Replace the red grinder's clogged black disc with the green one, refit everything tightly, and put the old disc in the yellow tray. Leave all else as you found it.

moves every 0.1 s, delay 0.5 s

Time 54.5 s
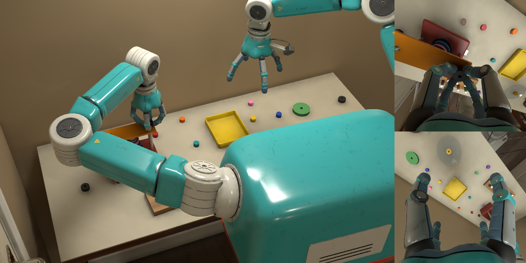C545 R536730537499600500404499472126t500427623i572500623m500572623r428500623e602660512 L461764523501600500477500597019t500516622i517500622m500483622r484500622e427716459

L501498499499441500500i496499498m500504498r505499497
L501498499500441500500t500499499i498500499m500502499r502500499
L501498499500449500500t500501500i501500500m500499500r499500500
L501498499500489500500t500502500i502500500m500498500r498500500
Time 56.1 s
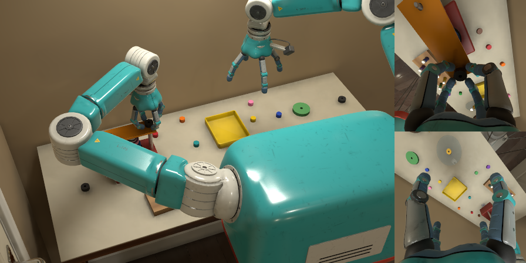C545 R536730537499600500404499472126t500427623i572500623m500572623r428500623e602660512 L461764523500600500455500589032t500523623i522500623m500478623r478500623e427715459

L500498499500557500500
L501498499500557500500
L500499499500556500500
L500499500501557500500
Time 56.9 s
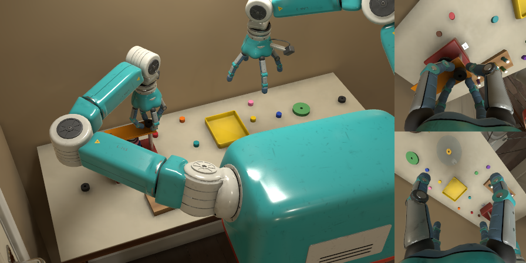C545 R536730537499600500404499472126t500427623i572500623m500572623r428500623e602660512 L461764523500600500594500534032t500523623i523500623m500478623r478500623e427717459

L500499499500557500500t500496500i496500500m500503500r503500500
L501499499501556500500
L501498499501552500500t500496500i496500500m500504500r504500500
L500498499500533500500t500496500i495500500m500504500r504500500
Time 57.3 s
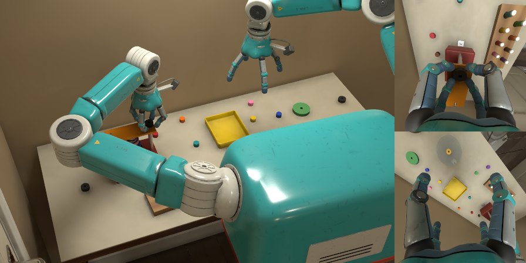C545 R536730537499600500404499472126t500427623i572500623m500572623r428500623e602660512 L461764523500600500587500451032t500523623i523500623m500478623r478500623e427717459

L500499499500512500500r504500500
Lt500490495i485500492m500514493r514500493
L500499499500500500500t500483490i474500484m500525485r524500485
L500499500500496500500i476500484m500523485
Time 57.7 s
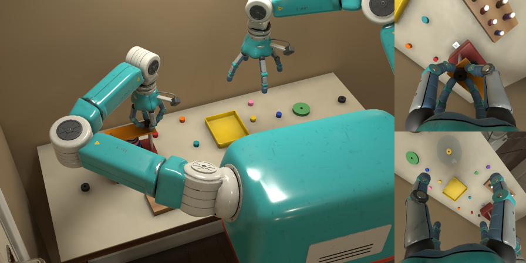C545 R536730537499600500404499472126t500427623i572500623m500572623r428500623e602660512 L461764523500600500524500403026t500519623i519500623m500480623r480500623e426718459

L500498500500476500500t500487493i480500488m500519489r519500489
L500498499500454500500t500488494i482500490m500517491r516500491
L500498499499443500500t500489494i483500491m500515492r515500492
L500498500499441500500t500490495i484500492m500514493r514500493
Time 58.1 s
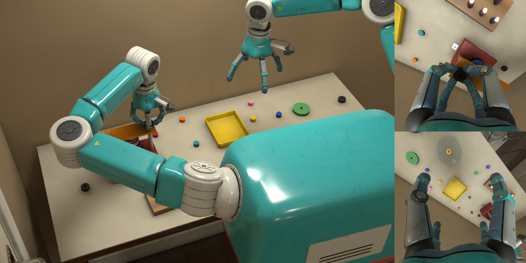C545 R536730537499600500404499472126t500427623i572500623m500572623r428500623e602660512 L461764523500600500513500401019t500516622i516500622m500483622r484500622e426718459

L501498500500442500500i485500492
L501498499500441500500t500490495m500513493r513500493e499495499
L500498499500442500500
L500498500500442500500i486500493m500513494r513500494
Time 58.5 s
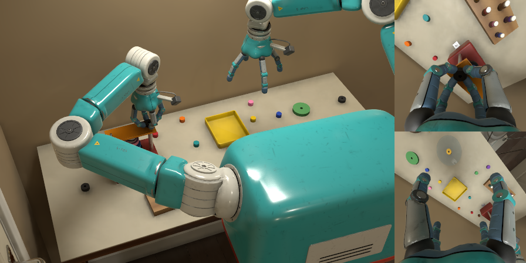C545 R536730537499600500404499472126t500427623i572500623m500572623r428500623e602660512 L461764523500600500565500424019t500516622i516500622m500484622r484500621e427718460

L500498499500441500500t500491495
L500498499499441500500
L500498499499441500500
L501498499500442501500m500512494
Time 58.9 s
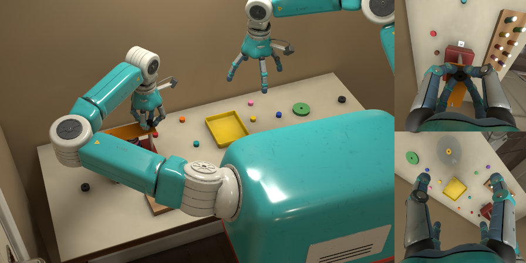C545 R536730537499600500404499472126t500427623i572500623m500572623r428500623e602660512 L461764523500600500600500500019t500516622i516500622m500483622r483500622e427717459

L501498499500441501500
L500498499500441500500
L500498499500441500500
L501498499499441500500
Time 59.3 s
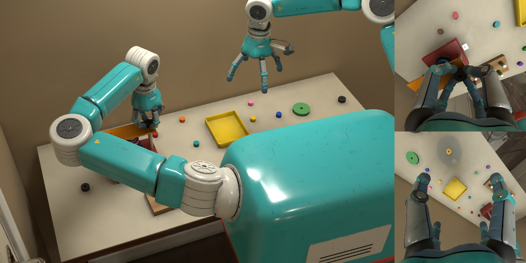C545 R536730537499600500404499472126t500427623i572500623m500572623r428500623e602660512 L461764523501600500564500577020t500516622i516500622m500483622r483500622e427716459

L501498499499442500500e501495501
L500498499500441500500
L501498499500441500500
L501498499500441500500
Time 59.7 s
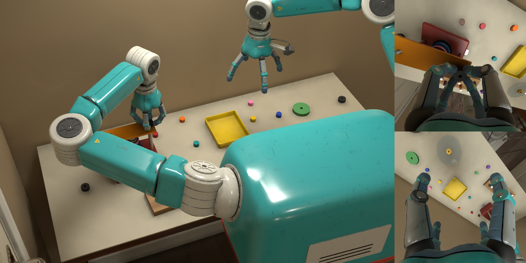C545 R536730537499600500404499472126t500427623i572500623m500572623r428500623e602660512 L461764523500600500482500598020t500516622i516500622m500483622r483500622e427716459

L501498499499441500500
L501498499499441500500t500493497i490500495m500509495r509500495
L501498500500441500500t500498499i497500499m500503499r503500499
L500498499500450500500t500501500i501500500m500499500r499500500
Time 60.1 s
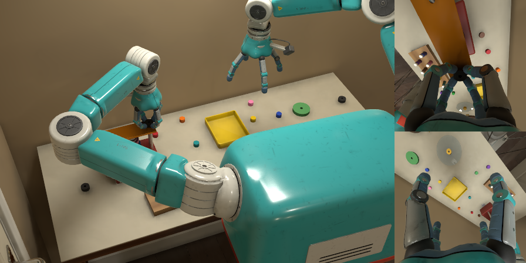C545 R536730537499600500404499472126t500427623i572500623m500572623r428500623e602660512 L461764523500600500413500550020t500516622i516500622m500483622r483500622e427715459

L500498499500490500500t500502500i502500500m500498500r498500500
L501499500500533500500t500503500i503500500m500497500r497500500
L501499500500554500500e500499500
L500499499501558500500
